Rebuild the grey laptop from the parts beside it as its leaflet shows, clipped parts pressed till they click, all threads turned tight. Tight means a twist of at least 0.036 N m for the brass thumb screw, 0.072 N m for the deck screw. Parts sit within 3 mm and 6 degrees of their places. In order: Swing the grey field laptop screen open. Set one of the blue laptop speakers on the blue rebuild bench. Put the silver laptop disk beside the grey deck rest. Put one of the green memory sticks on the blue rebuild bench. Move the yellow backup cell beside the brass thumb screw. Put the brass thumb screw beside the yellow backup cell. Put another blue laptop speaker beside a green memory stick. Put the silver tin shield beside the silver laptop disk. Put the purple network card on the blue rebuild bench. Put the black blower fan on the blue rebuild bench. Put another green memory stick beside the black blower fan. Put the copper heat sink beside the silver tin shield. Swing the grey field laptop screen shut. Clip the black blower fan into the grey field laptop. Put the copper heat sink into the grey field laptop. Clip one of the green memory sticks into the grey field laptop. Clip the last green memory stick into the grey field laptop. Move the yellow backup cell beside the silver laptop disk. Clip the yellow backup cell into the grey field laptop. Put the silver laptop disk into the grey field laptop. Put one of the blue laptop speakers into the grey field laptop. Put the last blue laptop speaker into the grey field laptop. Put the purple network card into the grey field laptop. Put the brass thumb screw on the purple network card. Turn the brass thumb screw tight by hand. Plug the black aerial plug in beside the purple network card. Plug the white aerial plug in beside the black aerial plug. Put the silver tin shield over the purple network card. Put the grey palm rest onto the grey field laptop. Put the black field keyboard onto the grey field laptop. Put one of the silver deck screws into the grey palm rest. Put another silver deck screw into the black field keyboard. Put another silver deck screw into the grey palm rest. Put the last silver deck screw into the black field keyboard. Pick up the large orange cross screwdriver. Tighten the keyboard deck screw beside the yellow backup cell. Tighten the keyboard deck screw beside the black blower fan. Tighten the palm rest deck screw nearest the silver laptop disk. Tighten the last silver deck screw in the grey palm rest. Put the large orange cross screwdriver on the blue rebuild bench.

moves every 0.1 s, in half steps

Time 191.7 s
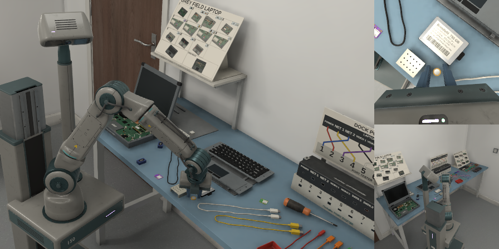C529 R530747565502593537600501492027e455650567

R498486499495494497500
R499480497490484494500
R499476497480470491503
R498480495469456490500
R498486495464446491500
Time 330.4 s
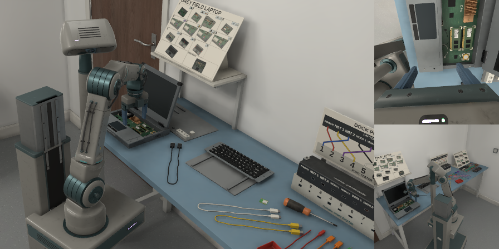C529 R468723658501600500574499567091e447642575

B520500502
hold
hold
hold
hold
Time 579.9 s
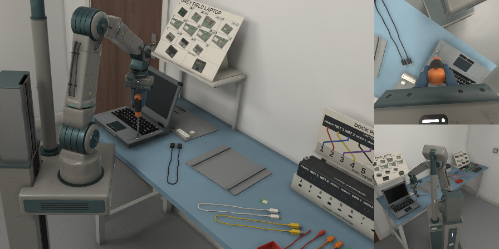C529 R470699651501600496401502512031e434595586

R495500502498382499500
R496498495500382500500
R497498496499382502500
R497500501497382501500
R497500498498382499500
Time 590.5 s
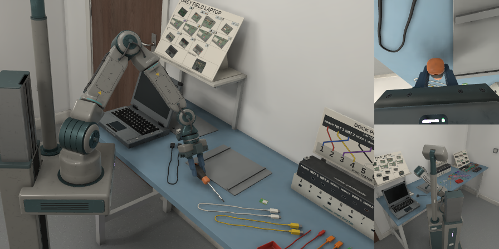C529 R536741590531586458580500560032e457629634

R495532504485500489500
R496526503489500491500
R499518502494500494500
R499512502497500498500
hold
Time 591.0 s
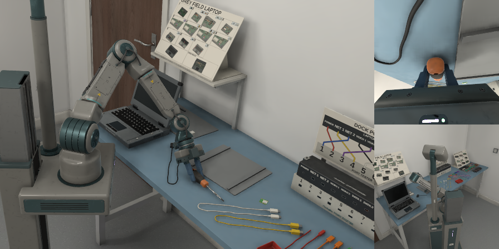C529 R535746591537578450580500560032e452642645

hold
R500502500500500500490
R498500499
hold
R498500499502500501500
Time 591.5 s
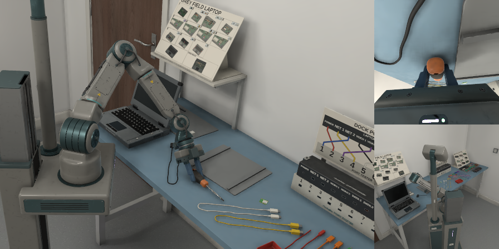C529 R535746591537578450580500560031e452642645

R500492500
R500482500
R501460498
R504442497
R520434493500498500500
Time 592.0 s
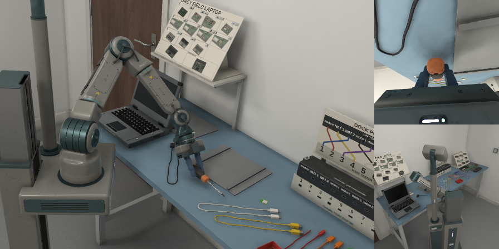C529 R535739591537579451580500560031e449636642

R543438485500494500500
R577460470500492500500
R603480459500488500500
R621494453500486500500
R624496451501486498500
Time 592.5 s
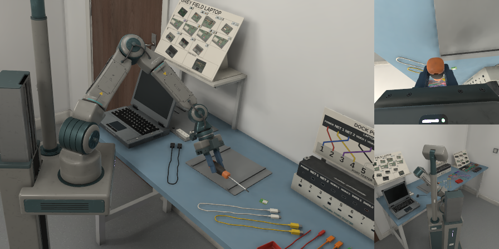C529 R556730583540579454574501567031e464632632

R624498451503486499500
R626498452503486499500
R628498453501486498500
R626500452501484498500
R626500452501484498500
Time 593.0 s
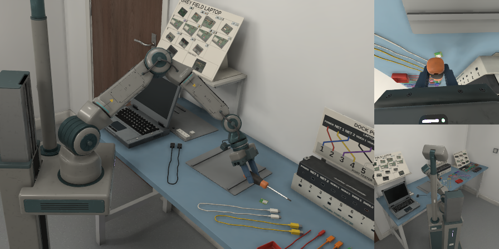C529 R590729569545580460565501576031e490637614

R626498452501486498500
R624500455499486497500
R616506457500486496500
R590520466500488496500
R564534476501492498500
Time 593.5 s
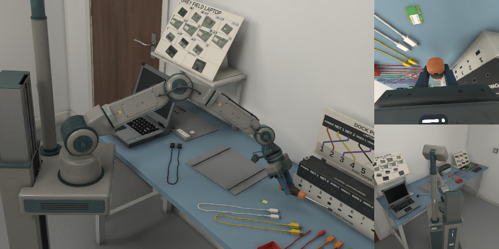C529 R620731557551579465556500583031e509652593

R533550491
R512560500
R501548503
R499530502
R500514500
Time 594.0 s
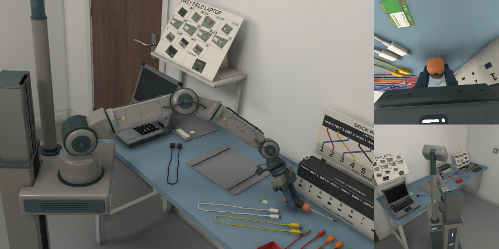C529 R624743556551579466555500584031e514662590

hold
R499500502
hold
hold
R500504500
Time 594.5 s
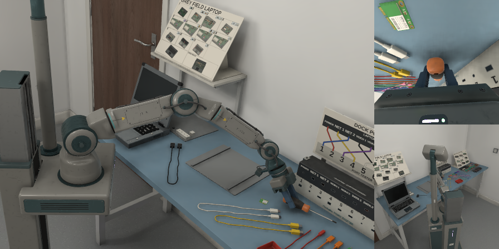C529 R624744556551579466555500584031e514663590

R500508500
R499512497
R499510497
R498510499
R500510500
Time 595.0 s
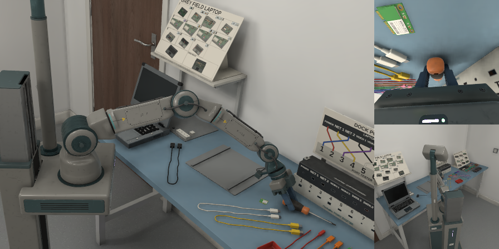C529 R624747556551579466555500584031e515664590

R500508500
R500500500
hold
hold
hold
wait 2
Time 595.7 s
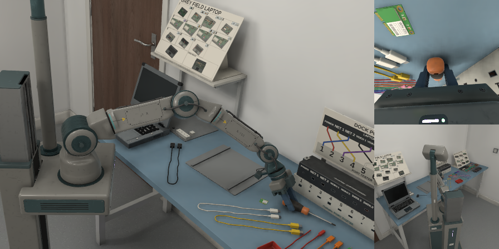C529 R624747556551579466555500584031e515664590

R500500500500500500510
R500500500500498500504
hold
R500500500500500500500
R500500500500500500511
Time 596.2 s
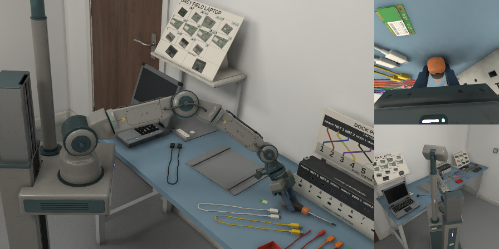C529 R624747556552579467554500584035e515664590

hold
hold
hold
R500498500
R500488500
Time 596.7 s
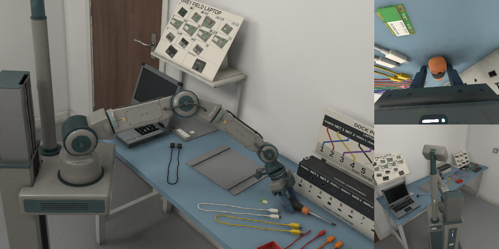C529 R624746556552579467554500584046e515664590

R500476500
R497452501
R494432503
R474428513497498501500
R448440523496496503500
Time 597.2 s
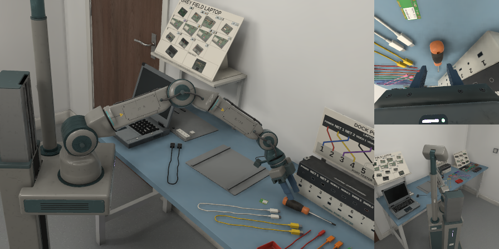C529 R620732558552579467553501585046e511654592

R418460539495492504500
R396476550494492503500
R384488556493490505500
R378490558493490505500
R377492555493490505500
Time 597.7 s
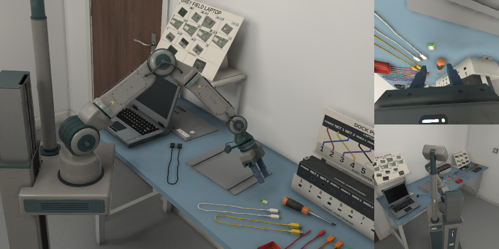C529 R592727571552579467545507589046e492633606

R379492556492490507500
R379492556492490507500
R379490556493490505500
R378490558493490505500
R379490556492490507500
